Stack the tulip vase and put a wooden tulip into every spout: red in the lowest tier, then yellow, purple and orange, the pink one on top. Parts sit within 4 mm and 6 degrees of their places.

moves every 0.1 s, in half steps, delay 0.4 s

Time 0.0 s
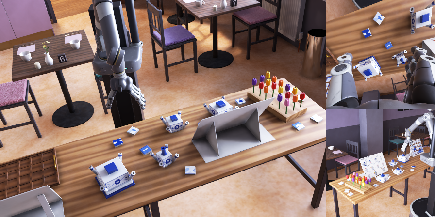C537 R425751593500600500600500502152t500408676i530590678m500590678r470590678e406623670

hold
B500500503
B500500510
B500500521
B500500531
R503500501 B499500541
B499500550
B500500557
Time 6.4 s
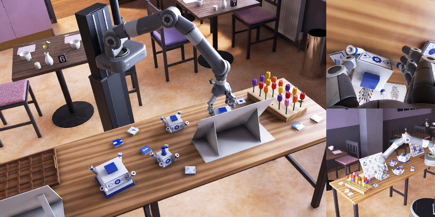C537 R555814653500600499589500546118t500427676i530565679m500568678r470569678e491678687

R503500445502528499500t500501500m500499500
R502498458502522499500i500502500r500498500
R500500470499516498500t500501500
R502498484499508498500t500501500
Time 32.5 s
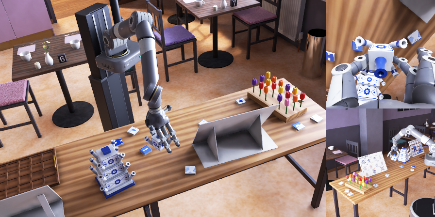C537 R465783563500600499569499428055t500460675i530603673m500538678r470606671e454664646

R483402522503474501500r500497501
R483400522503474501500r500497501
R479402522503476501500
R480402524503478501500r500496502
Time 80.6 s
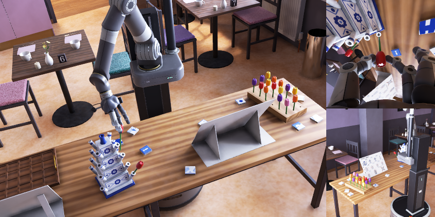C537 R415775575525589461497541591022t500476676i530594676m500522678r470596676e440627620

R496530484
R496518491
hold
hold
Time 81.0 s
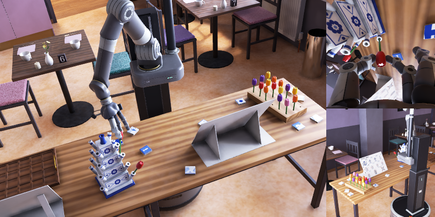C537 R413783570525589461497541591022t500476676i530594676m500522678r470596676e437632611

hold
R502500499t500508498m500489497
Rt500503499m500496499
Rt500499500m500501500
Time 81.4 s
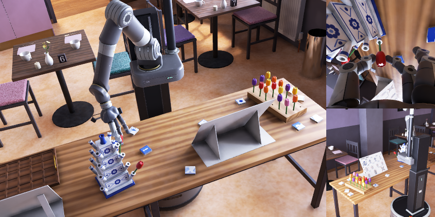C537 R413786568525589461497541591022t500476676i530594676m500522678r470595676e436636607

R500500500t500498500m500502500
Rt500496500m500503500
R502494504t500495500m500504500
R504474516t500490500i500513493m500509500r500514493
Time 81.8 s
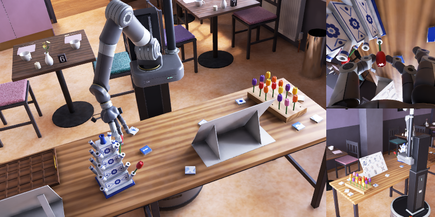C537 R413786568525589461497541591024t500476676i530594676m500523678r470595676e436636607

R506456526i500517491r500520489
R511450526i500522488r500520488
R519450520502496499500i500515491r500514490
R544448507504488500500i500512491r500510491
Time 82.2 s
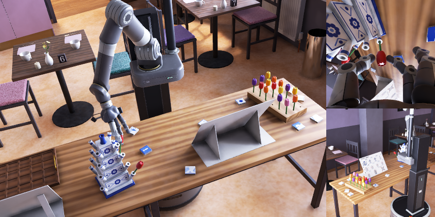C537 R413785569525589461497541591032t500471676i530594676m500527678r470596676e436635607

R570446501507482501500i500506494r500507494
R589450500509478501500i500505496r500505496
R591458501509478501500i500505496
R556476500506486500500r500501499
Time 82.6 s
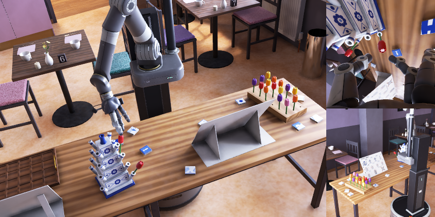C537 R416776573525589461496541591045t500464676i530617663m500533678r470617664e441627619

R519492499i500504496
hold
Ri500502498r500503497
R509498501500498500500
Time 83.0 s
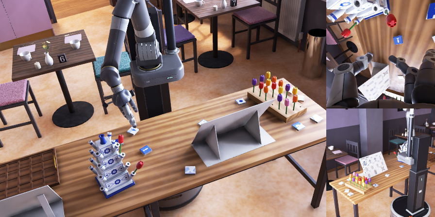C537 R435764574529591471481535592046t500464676i530621660m500533678r470625657e450619634

R546490507504488500500
R584480510508480499500
R604480515509476501500
R606486520511472500500
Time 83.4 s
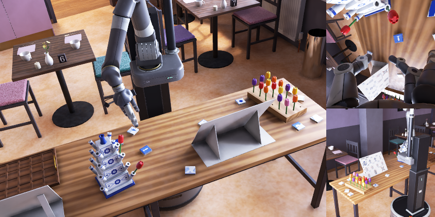C537 R436764574530591472480535592046t500464676i530624657m500533678r470622660e451619635

R603492524511472500500
R602494526511472500500
R605498532512470497500
R603502533512470497500
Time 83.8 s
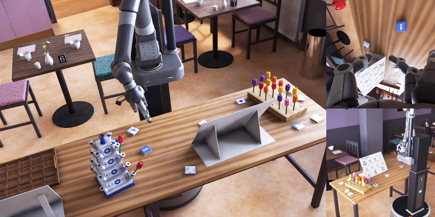C537 R454760577533593482466529589046t500464676i530625657m500533678r470622659e454617642

R601506534510470498500
R601506538510470498500
R600508542511470500500
R598510541513472499500
